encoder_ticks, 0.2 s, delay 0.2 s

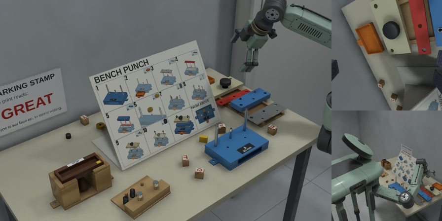R joints 90 96 -64 110 89 -86 -35, 694 -275 990, 49 -10 -86, -71 53 -47, 120. Torso joints 589. Base. Camera 60 950 1657, 52 -65 -55, -79 -62 -1
3075,3146,1315,3301,3056,1068,1653,120,589,0,0,2048

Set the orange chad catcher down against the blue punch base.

3074,3146,1315,3301,3056,1068,1654,120,589,5,-30,2048
